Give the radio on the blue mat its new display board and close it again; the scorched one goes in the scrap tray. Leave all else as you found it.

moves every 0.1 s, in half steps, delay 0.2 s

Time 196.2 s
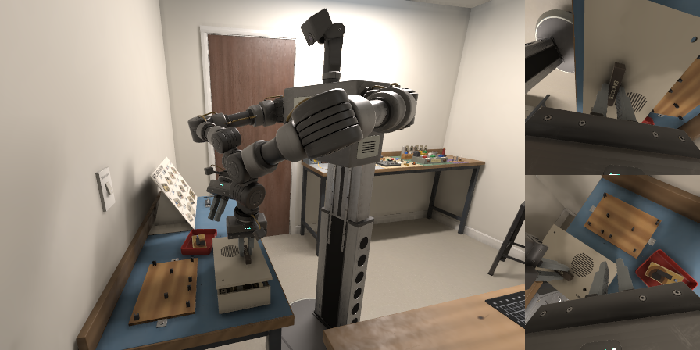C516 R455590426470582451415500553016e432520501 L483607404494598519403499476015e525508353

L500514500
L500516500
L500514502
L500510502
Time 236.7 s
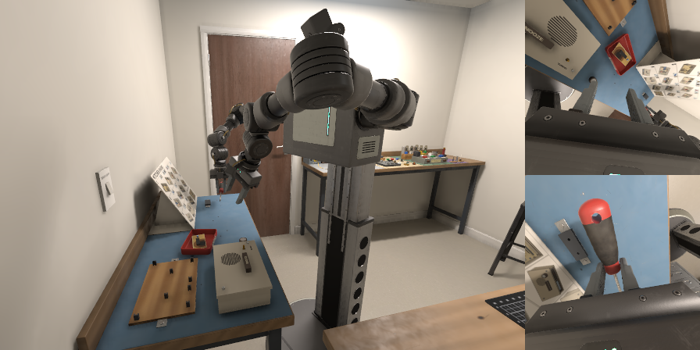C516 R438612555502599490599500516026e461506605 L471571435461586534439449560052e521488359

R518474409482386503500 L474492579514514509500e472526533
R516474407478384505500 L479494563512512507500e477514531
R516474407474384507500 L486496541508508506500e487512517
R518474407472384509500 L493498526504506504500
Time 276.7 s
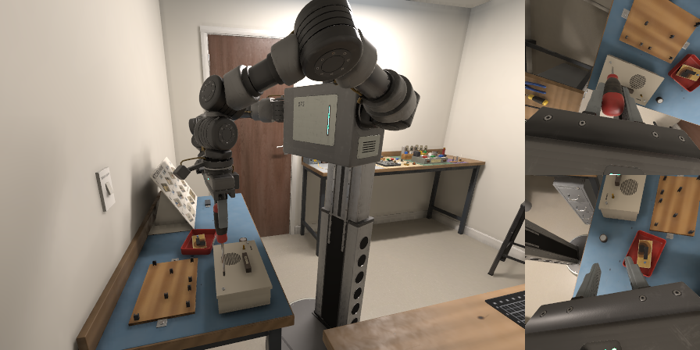C516 R448580479534582455420500440044e433506569 L472568380501600500457500590029e524473360

L518482593500384500500
L518488595500384500500
L518496595500382500500e472502533
L518508591500384498500e468496543
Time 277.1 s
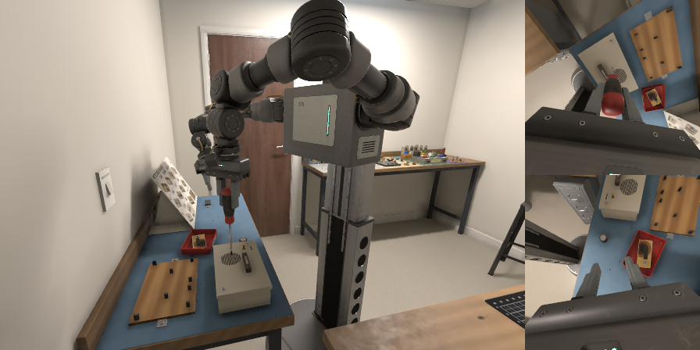C516 R448580479534582455420500440044e433506569 L475563397500600500407500537029e522473362

L516514591502382498500e468490551
L516522585502390500500e468506545
L515528577500396500500
L513528563500414500500e471530533
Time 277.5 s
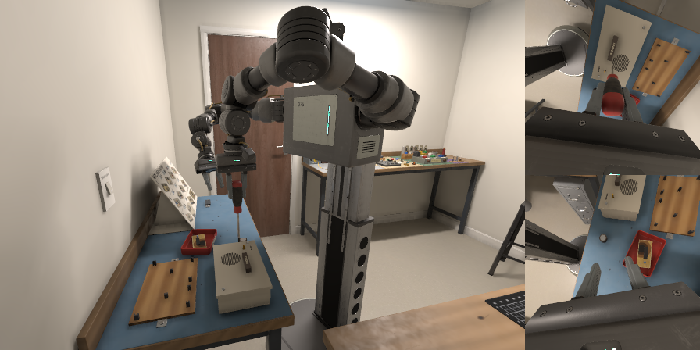C516 R448580479534582455420500440044e433506569 L478566417500600501412500452029e514473373

L510524548500430500500e476510537
L507516532502454500500e487498527
L505510520502470500500
L504504510500484500500
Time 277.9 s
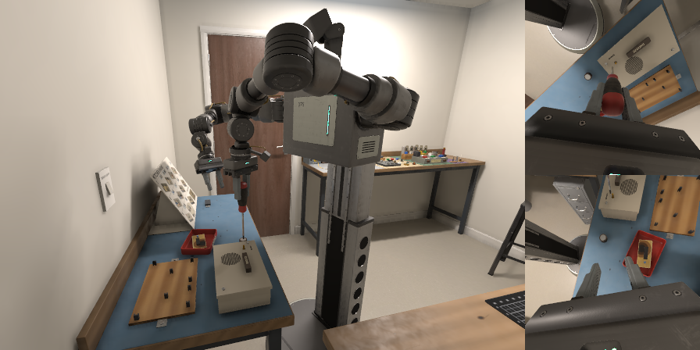C516 R448580479534582455420500440044e433506569 L480570426500600500442500418029e510477378

L502502502500494500500
hold
hold
hold
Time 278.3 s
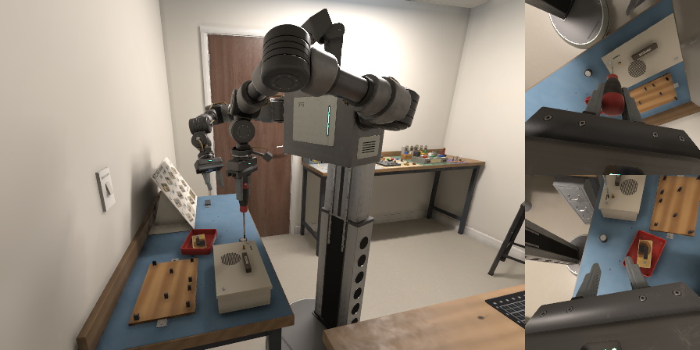C516 R448580479534582455420500440044e433506569 L480571428500600501451500413029e509477380

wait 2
L502500500500498500500
L504500502500496500500
L508502504500494500500
L510502504498494500500
L510502504498492500500
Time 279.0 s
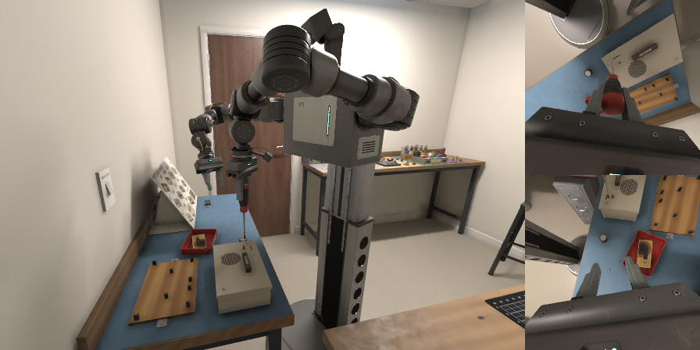C516 R448580479534582455420500440044e433506569 L481571429500600501452500412029e509477380

L510502506500492500500
L508504506500494500500
L506504502500496500500
L504506500
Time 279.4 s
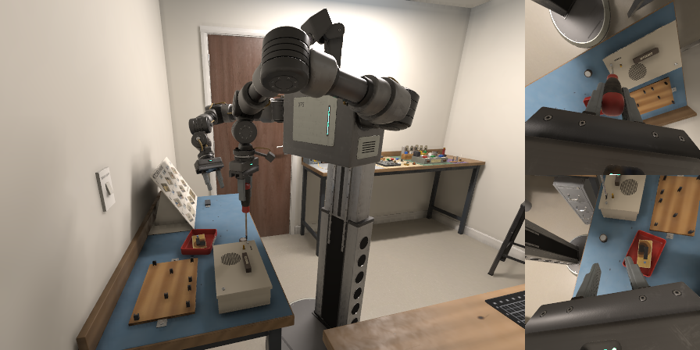C516 R448580479534582455420500440044e433506569 L483572430500600500457500410029e509478380

L502508500
L500510500
L500510500
L500512500
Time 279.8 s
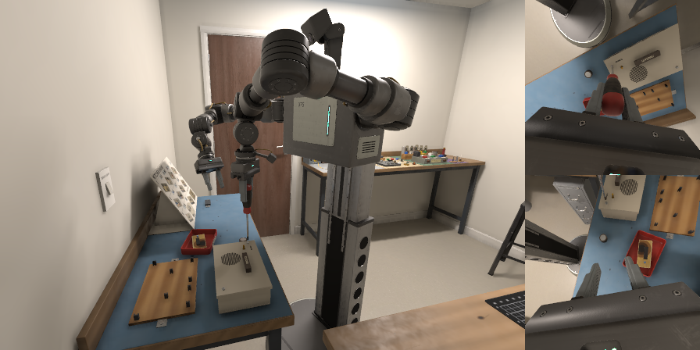C516 R448580479534582455420500440044e433506569 L483573430500600500458500409029e508479380

L500512500500508500500
L500508500500550500500
L500504500500596500500e500484508
L500504500500624500500
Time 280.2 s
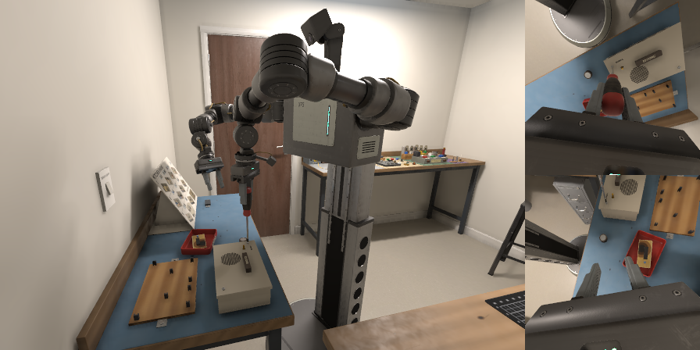C516 R448580479534582455420500440044e433506569 L483576430500600500454500411029e508480380

L500504500500632500500
L500502500500632502500e501476512
L500502502500632502500
L500502502500634502500
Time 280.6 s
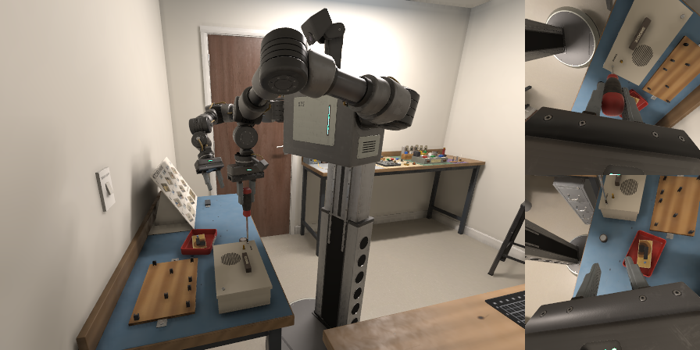C516 R448580479534582455420500440044e433506569 L483576430500600501407500462029e508477382

L500502502500632502500
L500502502500632500500e501476516
L500502502500632500500
L502502502500632500500
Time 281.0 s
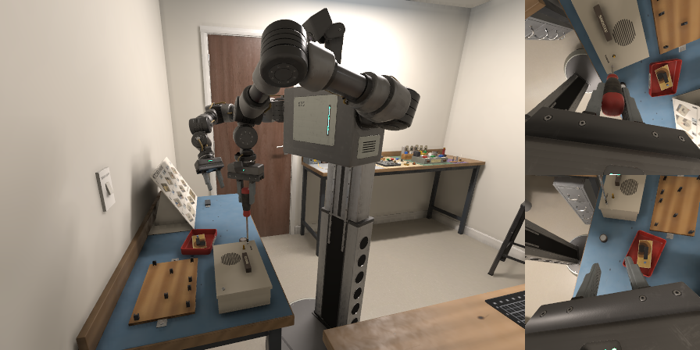C516 R448580479534582455420500440044e433506569 L483576430500600500419500558029e508472386

L502502500502632502500e503476516
L502502500502634500500
L502502500502632500500
L502502500500632500500
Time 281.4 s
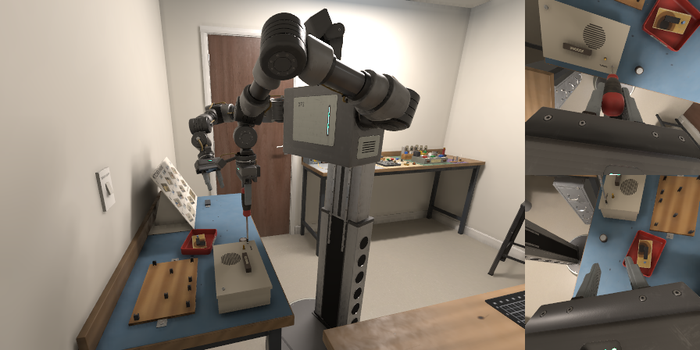C516 R448580479534582455420500440044e433506569 L483576431501600500483500599029e508468388

L502502500502632500500e502490506
L502502500500632500500e500496504
L502502500500632500500
L500502500502634498500e500504496
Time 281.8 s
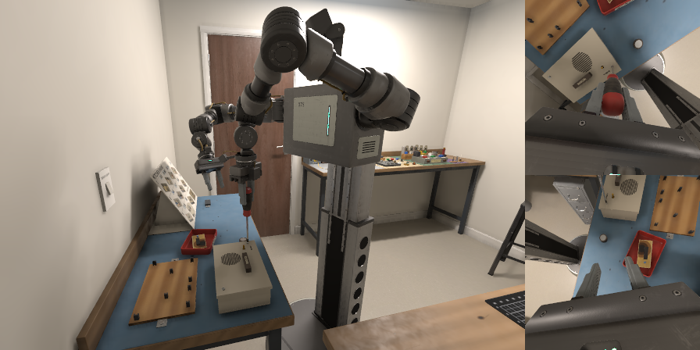C516 R448580479534582455420500440044e433506569 L483576430500600499574500567029e509464392

L500502498502634498500
L500502500500632498500e498510492
L502502500500624500500
L502502500500582498500
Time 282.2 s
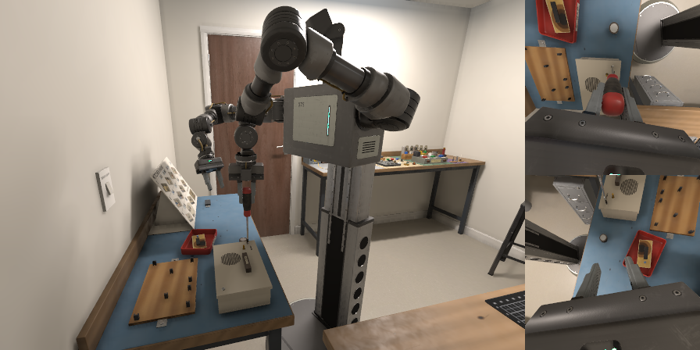C516 R448580479534582455420500440044e433506569 L483576430500600499599500483029e509464392

hold
hold
hold
L502494500502488498500
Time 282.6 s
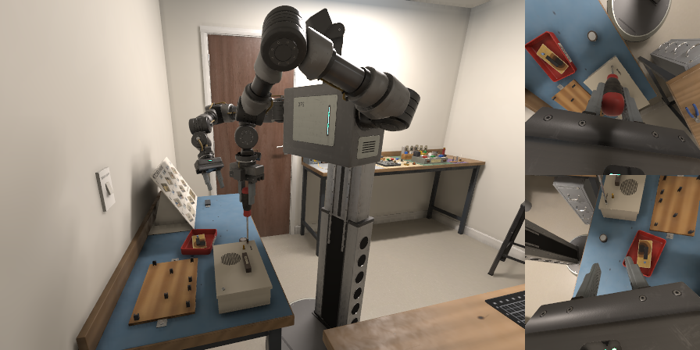C516 R448580479534582455420500440044e433506569 L483576430499600499580500440029e509464392

L502486500502472498500
L502486500500432500500
L500492500500396500500
L500498500500374500500
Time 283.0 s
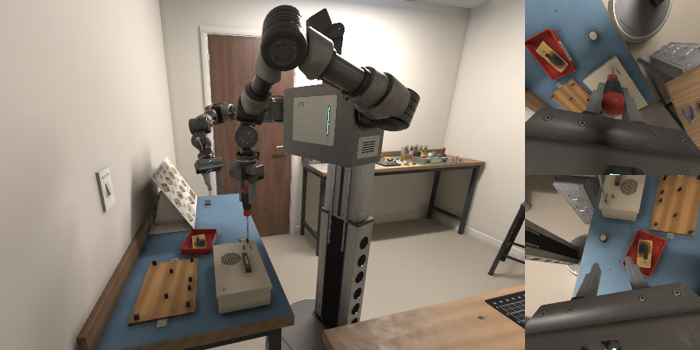C516 R448580479534582455420500440044e433506569 L483575430500600500584500446029e509464391

L500500500500368500500
L500500500500368500500
L500500500500370500500e499520486
L500500502500368500500
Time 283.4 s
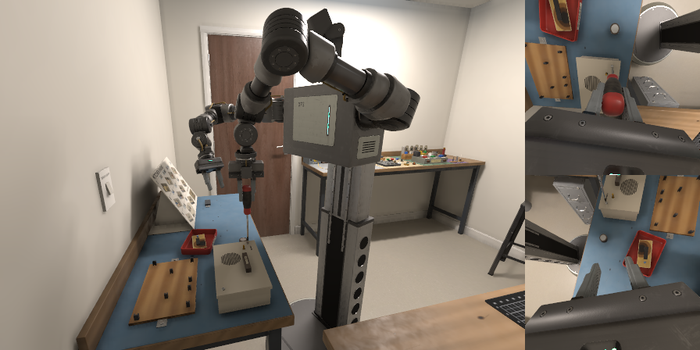C516 R448580479534582455420500440044e433506569 L483574430501600500595500531029e509469387

L502500502500368500500
L500500502500368500500
L500500500500368500500e499520488
L498500498500368500500
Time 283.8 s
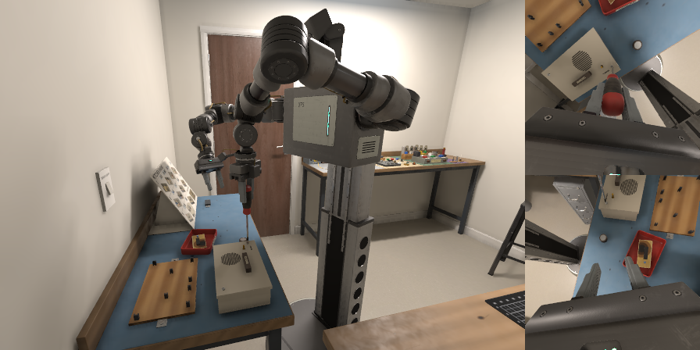C516 R448580479534582455420500440044e433506569 L483574431501600500545500589029e508472384

L500498500500368500500
L500500500500368500500
L500500500500370500500e498520492
L500500498500368500500
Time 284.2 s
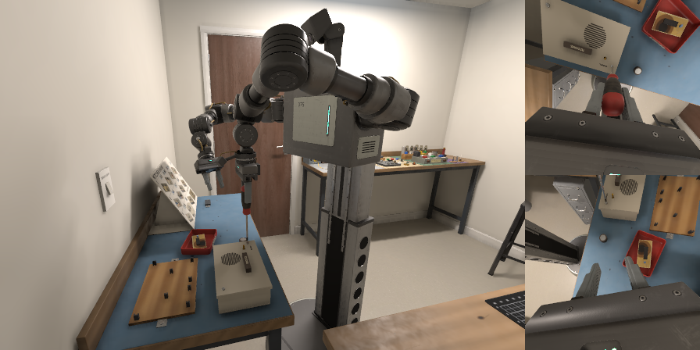C516 R448580479534582455420500440044e433506569 L483574430500600501458499591029e508477382

L500498498500368500500
L500500500500366498500e500498500
L500500500500368498500
L500498500500368500500e500500500
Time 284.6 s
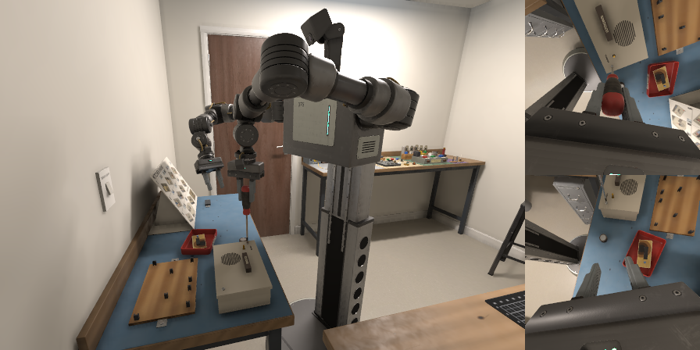C516 R448580479534582455420500440044e433506569 L483574430499600501403499524029e508481380

L500498500500368500500e500494504
L502500498500370500500e500490506
L502502498500378500500
L502510500
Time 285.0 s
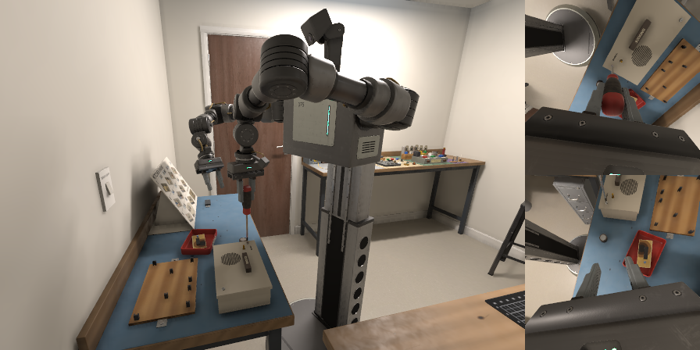C516 R448580479534582455420500440044e433506569 L483574430499600500420500440029e508481380

L500516498500492500500
L500514500500558500500
L500508500500602500500e500486508
L500506500500628500500e499478514
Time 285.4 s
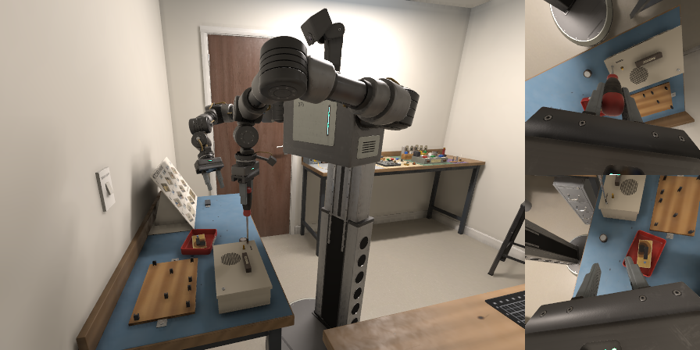C516 R448580479534582455420500440044e433506569 L483576430499600500459500409029e508482380

L500506500500632500500
L500506502500634500500
L500506502500634500500
L500506500500634500500
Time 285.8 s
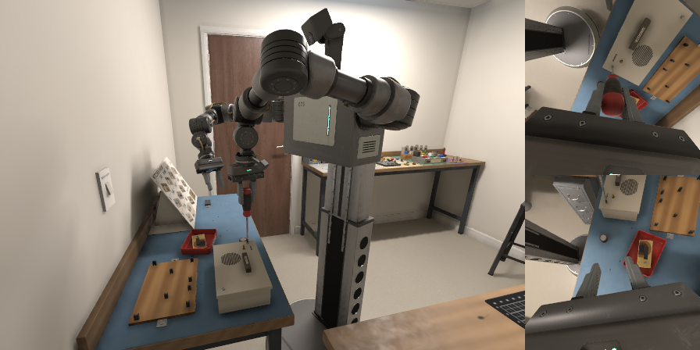C516 R448580479534582455420500440044e433506569 L483576430500600500404500472029e508477382

L502506500500632500500
L502506500500634502500
L502506500500636500500
L500506500502636500500
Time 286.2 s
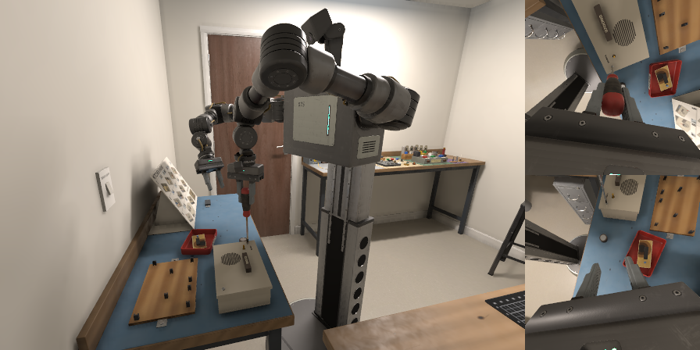C516 R448580479534582455420500440044e433506569 L483576430500600500412500548029e508475384

L500506500502634500500e501478516
L502506500502634500500
L502506502500634500500
L502506502500636500500
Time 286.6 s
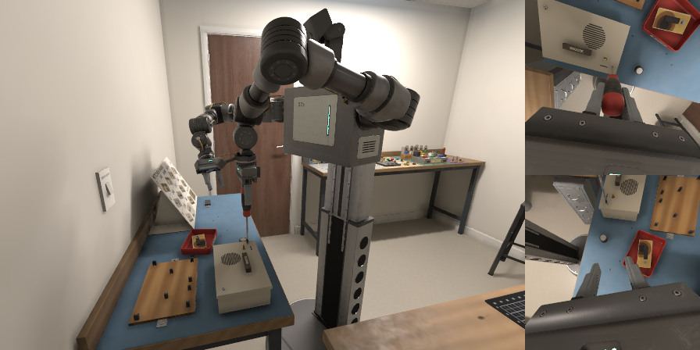C516 R448580479534582455420500440044e433506569 L483576430501600500483500599029e508471386

L502504500500634500500e501480520
L500506498502632500500
L500506498502634498500e500490510
L500506500502634500500e498500506
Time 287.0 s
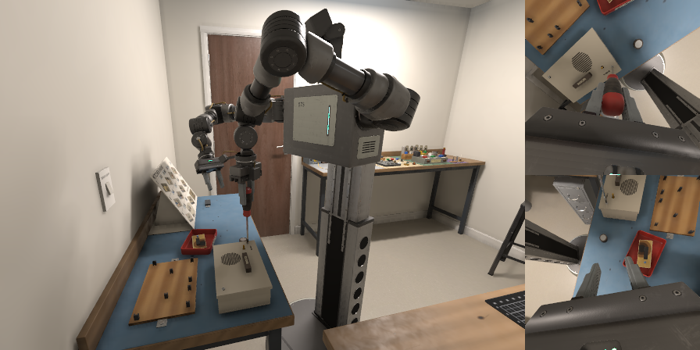C516 R448580479534582455420500440044e433506569 L483576430500600499566500575029e508467390

L502504500500634500500e498502504
L500506500500634500500
L500506500500626498500e498510492
L500506498500586498500
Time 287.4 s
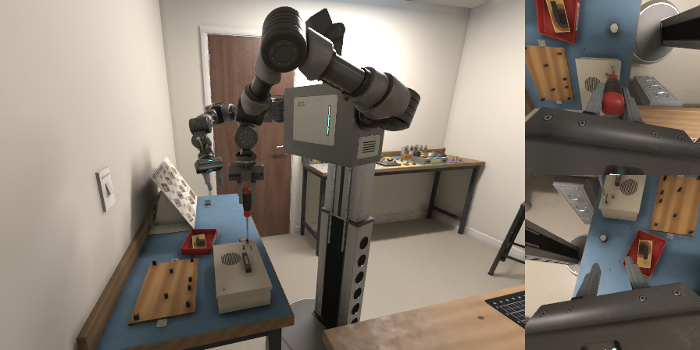C516 R448580479534582455420500440044e433506569 L483576430500600499600500495029e508465392

L502504498502538500500
hold
L502504500
hold
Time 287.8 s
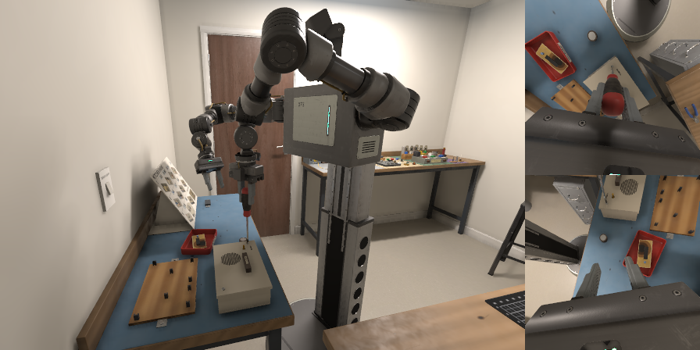C516 R448580479534582455420500440044e433506569 L483576430500600499580500440029e508465391

L500500502500494498500
L500494500500484498500
L500490500500454498500
L502490500500414500500
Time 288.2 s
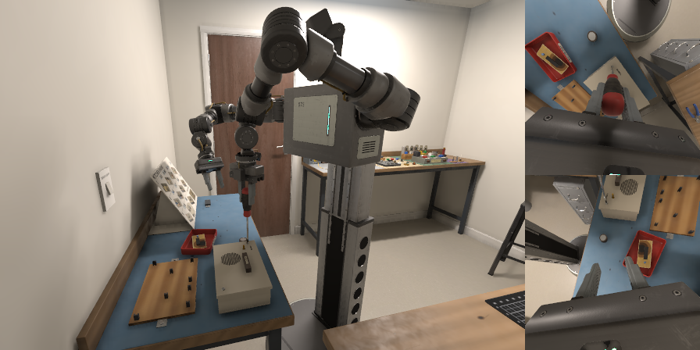C516 R448580479534582455420500440044e433506569 L483576430500600499581500442029e509465391

L504496500500384500500
L502498502500372500500
L500500502500366500500
L498500502500368500500
